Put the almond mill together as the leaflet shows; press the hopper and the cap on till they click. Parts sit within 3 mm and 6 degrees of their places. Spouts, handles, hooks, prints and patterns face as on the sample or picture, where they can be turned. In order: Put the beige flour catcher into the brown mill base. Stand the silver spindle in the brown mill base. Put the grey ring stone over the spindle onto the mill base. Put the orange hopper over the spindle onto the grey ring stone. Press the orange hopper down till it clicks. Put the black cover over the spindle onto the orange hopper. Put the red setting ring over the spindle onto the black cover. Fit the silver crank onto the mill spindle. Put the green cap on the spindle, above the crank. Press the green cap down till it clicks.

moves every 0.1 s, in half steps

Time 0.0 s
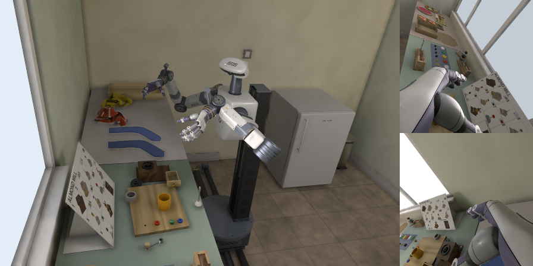C528 R443670688524537410404496473096t515488623i521606624m504606625r487607622l472604602e481722778 L491655559409539484480493598096t515512623i521394624m504394625r487393622l472396602e589672549

hold
R500496500 L500496500
R500488500e500488500 L500488500e500488500
R500476500e500476500 L500476500e498478500
R500464500e500464500 L500462500e500464500
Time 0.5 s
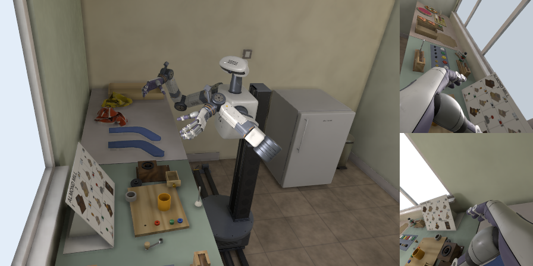C528 R443667688524537410404496473096t515488623i521606624m504606625r487607622l472604602e481720778 L491652559409538484480493598096t515512623i521394624m504394625r487393622l472396602e590670550

R500454500e498456500 L500454500e504448502
R500446500e496448498 L500446500e508438504
R500446500e496448500 L500448500e504442502
R500454500e498454500 L500454500e500454500
R500460500e502460500 L500460500e498462500
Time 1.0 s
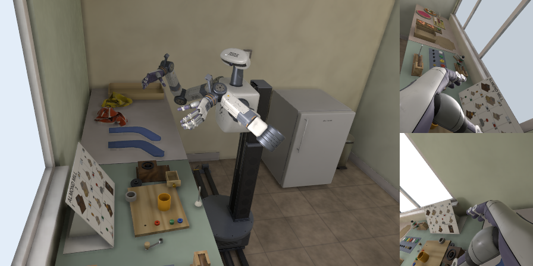C528 R443654688524537410404496473096t515488623i521606624m504606625r487607622l472604602e480708778 L491639559409538484480493598096t515512623i521394624m504394625r487393622l472396602e590656550

R500460500e502458500 L500458500e498460500
R500456500e500456500 L500456500e500456500
R500454500e498454500 L500454500e502452500
R500458500e500458500 L500458500e500458500
R500458500e500458500 L500458500e500458500
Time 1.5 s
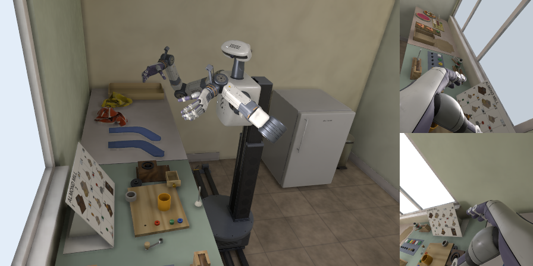C528 R443643688524537410404496473096t515488623i521606624m504606625r487607622l472604602e480697778 L491628559409539484480493598096t515512623i521394624m504394625r487393622l472396602e591645550

R500460500e502460500 L500462500e498462498
R500456500e502456500 L500458500e498458500
R500454500e500454500 L500452502e500454500
R500454500e500454500 L500454500e500454500
R500456500e500456500 L500456500e500458500
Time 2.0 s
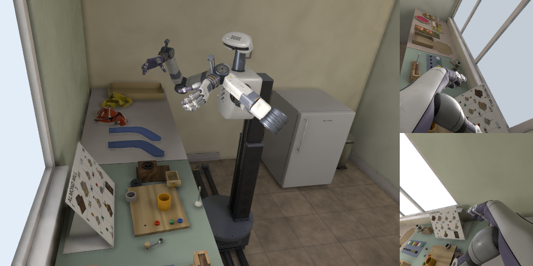C528 R443632688524537410404496473096t515488623i521606624m504606625r487607622l472604602e480686778 L491617559409539484480493598096t515512623i521394624m504394625r487393622l472396602e590634550

R500458500e502456500 L500458500e498460500
R500466500e506462502 L500466500e494470498
R500476500e508472502 L500476500e492484496
R500490500 L500488500
hold
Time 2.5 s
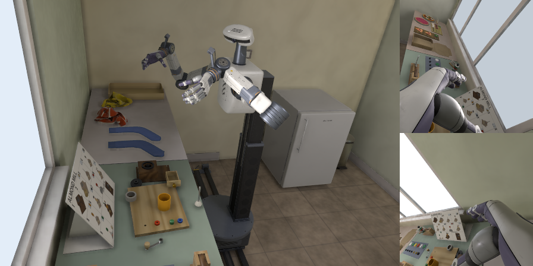C528 R443626688524537410404496473096t515488623i521606624m504606625r487607622l472604602e481678779 L491611559409539484480493598096t515512623i521394624m504394625r487393622l472396602e589628549

hold
hold
hold
hold
R500498500 B500503500
B500509501
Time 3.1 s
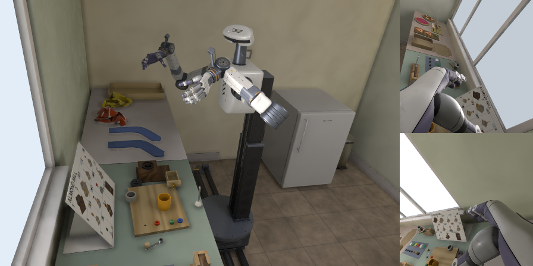C528 R443626688524537410404496473096t515488623i521606624m504606625r487607622l472604602e481678778 L491611559409539484480493598096t515512623i521394624m504394625r487393622l472396602e590628549

B500516503
B500523504
B500529505
B500535505
B501541506
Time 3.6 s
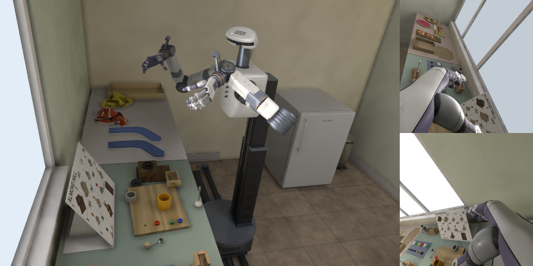C528 R446626671525537411404496471096t515488623i521606624m504606625r487607622l472604602e483678764 L497611543409539482478493597096t515512623i521394624m504394625r487393622l472396602e595628537

B501547507
B501553509
B501557509
B502562510
B503565510
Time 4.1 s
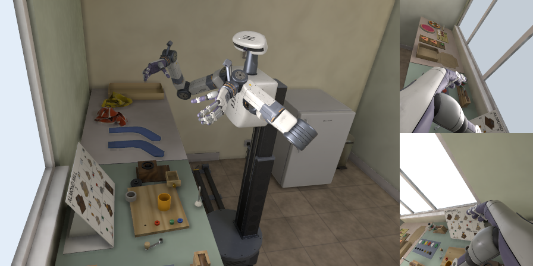C528 R454625638528537412405496468096t515488623i521606624m504606625r487607622l472604602e487678733 L508611511410538479475493597096t515512623i521394624m504394625r487393622l472396602e606628509

B503568511
B503569511
B504572512
B506574512
B506574511
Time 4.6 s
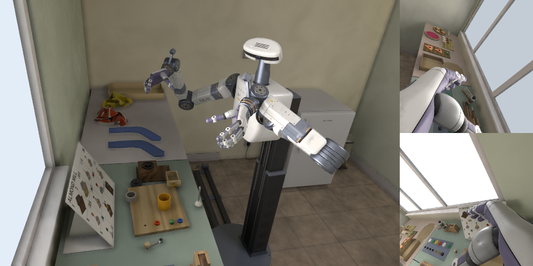C528 R463625594532537413407496464096t515488623i521606624m504606625r487607622l472604602e492678692 L523611470411538476471493595096t515512623i521394624m504394625r487393622l472396602e620628474

B506573511
B507571511
B508571512
B508568511
B508567511
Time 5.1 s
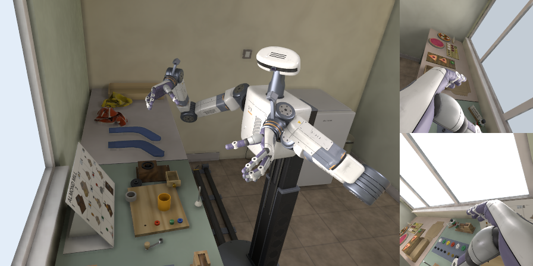C528 R472626556535537414408496461096t515488623i521606624m504606625r487607622l472604602e498678650 L536611434412539472467493594096t515512623i521394624m504394625r487393622l472396602e635628437

B508563510
B508559509
B508555509
B508549508
B507544507
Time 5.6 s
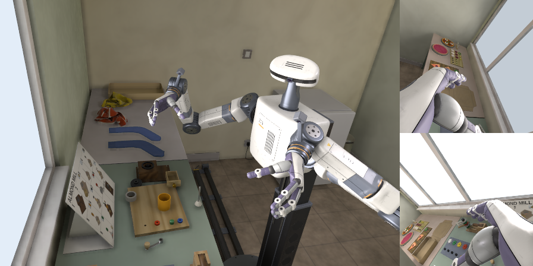C528 R480625518538537416410496457096t515488623i521606624m504606625r487607622l472604602e502678616 L549611398413539469464493593096t515512623i521394624m504394625r487393622l472396602e647628408

B506539506
B506533505
B505526504
B503520503
B502513502
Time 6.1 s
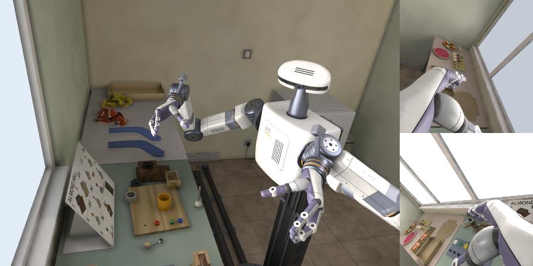C528 R484626501540538416410496456096t515488623i521606624m504606625r487607622l472604602e505678598 L555611382414539468462493592096t515512623i521394624m504394625r487393622l472396602e654628392

B502506501
hold
hold
hold
hold
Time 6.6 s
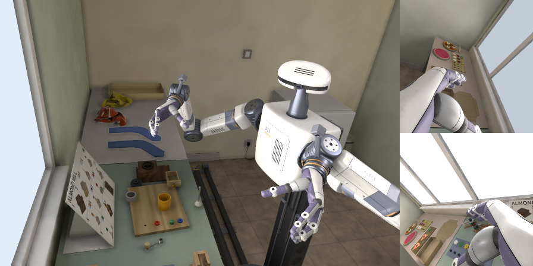C528 R484626501540537416410496456096t515488623i521606624m504606625r487607622l472604602e505678596 L555611382414539468462493592096t515512623i521394624m504394625r487393622l472396602e654628391

hold
hold
hold
hold
hold
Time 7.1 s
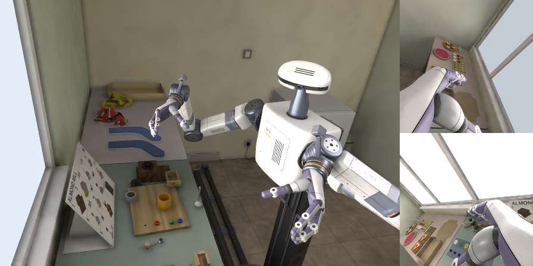C528 R484626500540537416410496456096t515488623i521606624m504606625r487607622l472604602e505678596 L555611382414539468462493592096t515512623i521394624m504394625r487393622l472396602e654628391

hold
hold
hold
Ri501500500r500487501l500497502
Ri502500500m501500500r500460494l502476507
Rm502500500r502439468l506444494
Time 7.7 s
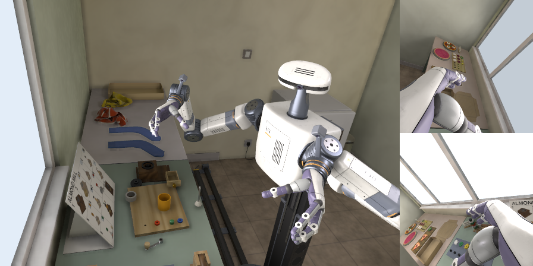C528 R484626500540537416410496456096t515488623i522605624m504606625r487590622l472598606e505678596 L555611382414539468462493592096t515512623i521394624m504394625r487393622l472396602e654628391

Ri502500500m502500500r503448451l507439465
Rr503475453l504462452
Rl502490464
Rl500500488
Rr500500497l501501496
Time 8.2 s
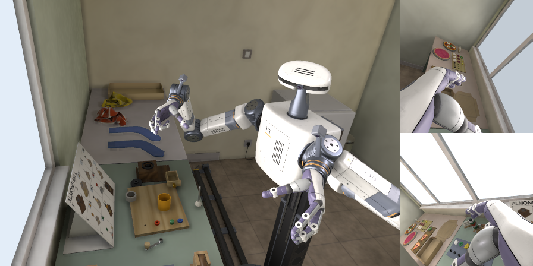C528 R484626500540537416410496456096t515488623i524605624m506606625r490540568l479539562e505678596 L555611382414539468462493592096t515512623i521394624m504394625r487393622l472396602e654628391

Rl500500498
R502500500498498498500
R506498500496496496500l500500499
R510496500494494492500e504502506
R514492500492492490500e504500510
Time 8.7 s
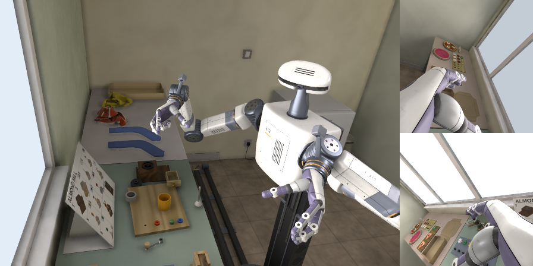C528 R486625500544533416412498453096t515488623i524605624m506606625r490540566l479539560e506678596 L555611382414539468462493592096t515512623i521394624m504394625r487393622l472396602e654628391

R518490501488490486500e506502512
R522488503487488482500e508506512
R524486505485486477500e510506514
R526482507481484473500e509506516
R526476509479484469500e511506518
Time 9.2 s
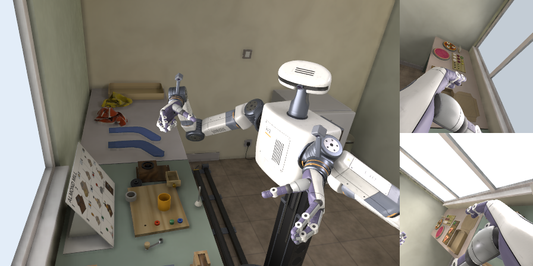C528 R492620501558512419418507443096t515488623i524605624m506606625r490540566l479539560e508679600 L555611382414539468462493592096t515512623i521394624m504394625r487393622l472396602e654628391

R524472515477482465500e511506518
R521466519475482463500e513506520
R517462523473482457500e515508523
R511458528472482453500e517506523
R503454534470480449500e517506525
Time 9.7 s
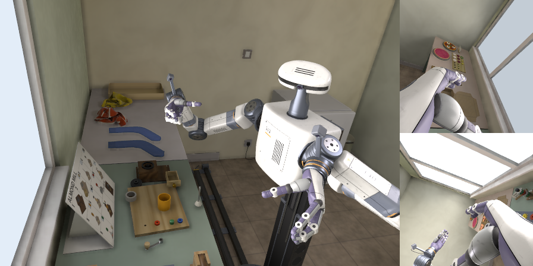C528 R497609508567472431434520428096t515488623i524605624m506606625r490540566l479539560e511681605 L555611382414539468462493592096t515512623i521394624m504394625r487393622l472396602e654628391

R493454540468480445500e519506527
R480454545468482439500e519506527
R468456551468484433500e521506529
R454458554468484431500e521504529
R440464556467484427500e521502529
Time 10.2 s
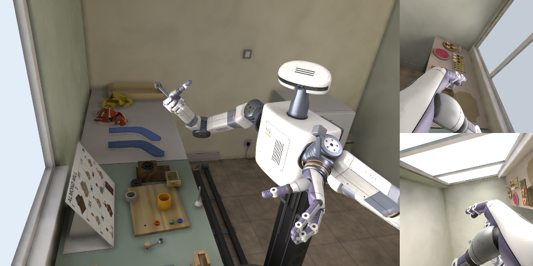C528 R489596521545423455459527413096t515488623i524605624m506606625r490540566l479539560e516681612 L555611382414539468462493592096t515512623i521394624m504394625r487393622l472396602e654628391

R426476557469486423500e523502529
R414490557469486419500e523502529
R402502559469488415500e523498529
R392520558469490413500e521496529
R386538558471492409500e523496529
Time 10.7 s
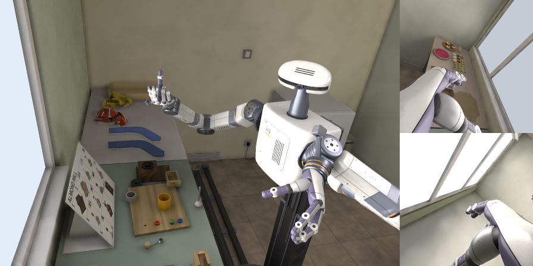C528 R462595537481404481488521403096t515488623i524605624m506606625r490540566l479539560e521681620 L555611382414539468462493592096t515512623i521394624m504394625r487393622l472396602e654628391

R384558556473492405500e521494529
R390576554473492403500e521492529
R398596549473494403500
R408610545475496401500e519490525
R418624547478498397500e517486525
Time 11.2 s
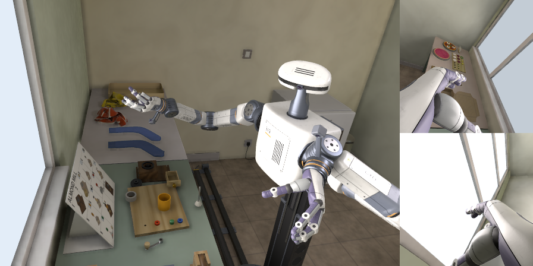C528 R435616549419442495503503400096t515488623i524605624m506606625r490540566l479539560e527678627 L555611382414539468462493592096t515512623i521394624m504394625r487393622l472396602e654628391

R432634552478500395500e513484522
R446636558478504393500e509484520
R468630561480508397500e505484516
R492616558483508403500e504482514
R514604551483506407500e504484512
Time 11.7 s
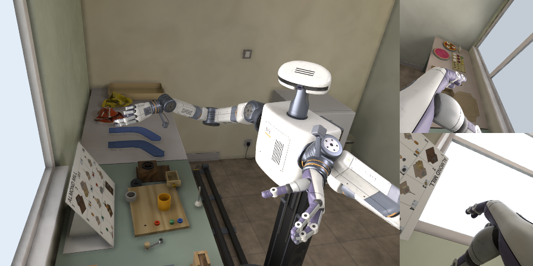C528 R423652563403526502494485401096t515488623i524605624m506606625r490540566l479539560e529674632 L555611382414539468462493592096t515512623i521394624m504394625r487393622l472396602e654628391

R535588543485502411500e502484510
R549574538485502415500e502484510
R557556534489500424500e500484510
R559542536490502430500e500486508
R557526538494502438500e498486506
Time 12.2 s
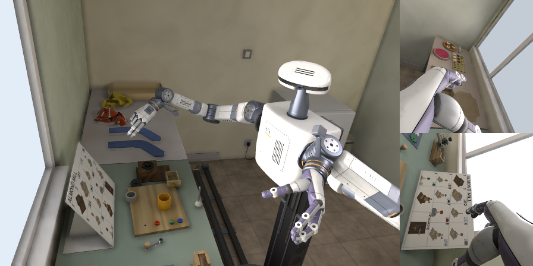C528 R439673574448585496479482404096t515488623i524605624m506606625r490540566l479539560e530671635 L555611382414539468462493592096t515512623i521394624m504394625r487393622l472396602e654628391

R553514542496504444500e496486504
R547506544498504450500e494488502
R543500543500504456500e494490502
R537496543501506462500e494492500
R533492541501506466500e494492500
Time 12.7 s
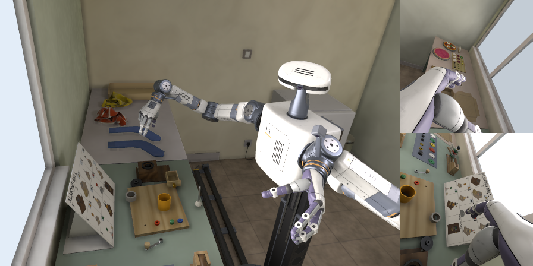C528 R450674584481598496471490405096t515488623i524605624m506606625r490540566l479539560e529668635 L555611382414539468462493592096t515512623i521394624m504394625r487393622l472396602e654628391

R531492537501506470500e494492500
R527492535501504474500e496494500
R523492529503504478500e496494500
R519492523503504482500e496494500
R517494519502502486500e498496500
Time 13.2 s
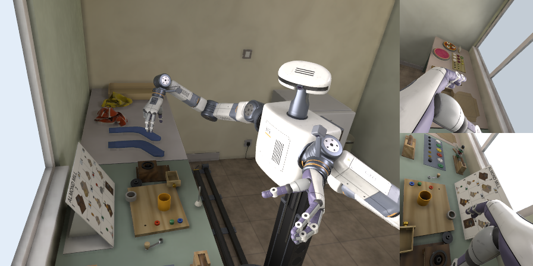C528 R458672592504600497465498406096t515488623i524605624m506606625r490540566l479539560e528667635 L555611382414539468462493592096t515512623i521394624m504394625r487393622l472396602e654628391

R514496512500502490500e498498500
R508498508500500492500e498498500
R504500504500500496500
hold
hold
Rt500501500i500499500m500499500
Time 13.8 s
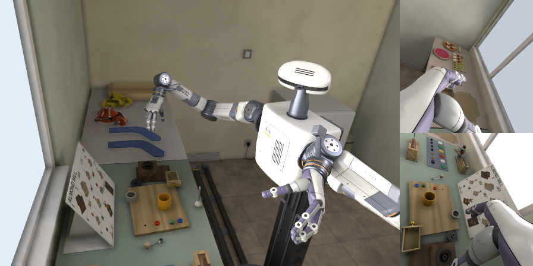C528 R460672594508600497465500406096t515488623i524605624m506606625r490540566l479539560e528666635 L555611382414539468462493592096t515512623i521394624m504394625r487393622l472396602e654627391

R504510498500504498500t500512501i500492501m500488500
R508524494498510498500
R516548491496520496500t500507501i500493501m500490500
R522566489494530496500t500503500i500495500
R528578487494536494500t500508501i500495501m500496500r500500499l500500499
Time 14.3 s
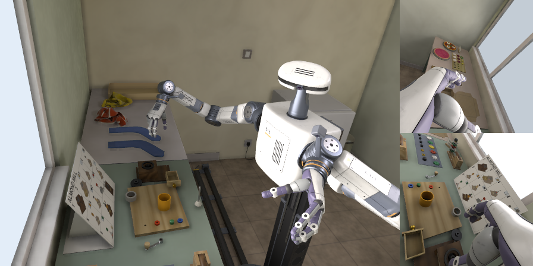C528 R463682592510599492450498413079t515499624i524595626m506594625r490540566l479539560e534674636 L555611382414539468462493592096t515512623i521394624m504394625r487393622l472396602e654627391

R533582485492538494500t500502500i500497500m500499500l501500500
R533584485492538494500i500499500
R533586485494538494500
R533584485494536494500
R531584483494536496500
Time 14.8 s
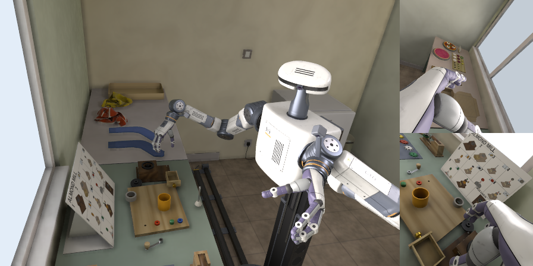C528 R472703588512598483425497434076t515501625i524593626m506593625r490540566l479539560e551692632 L555611382414539468462493592096t515512623i521394624m504394625r487393622l472396602e654627391

R531584485494538496500
R533584483492538494500
R533584485492536494500e576550455
R533584485494536494500
R529576485494534494500
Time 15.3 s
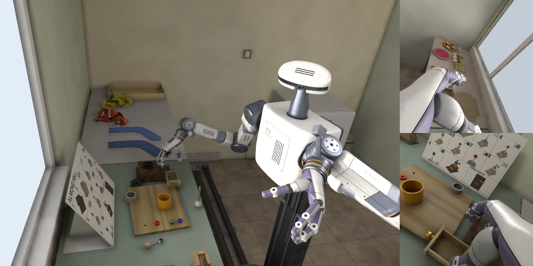C528 R480725584509596473407499463077t515501625i524593626m506593625r490540566l479539560e571705622 L555611382414539468462493592096t515512623i521394624m504394625r487393622l472396602e654627391

R524564487496528496500
R516546491496520498500
R510528494498512498500
hold
R502504500
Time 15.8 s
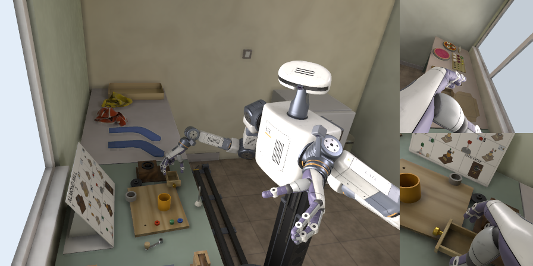C528 R483733582508595470403500475077t515501625i524593626m506593625r490540566l479539560e580709615 L555611382414539468462493592096t515512623i521394624m504394625r487393622l472396602e654627391

hold
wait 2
R500514494
R502528488t500504500i500496500m500495500
R503542484
R505546484t500504500
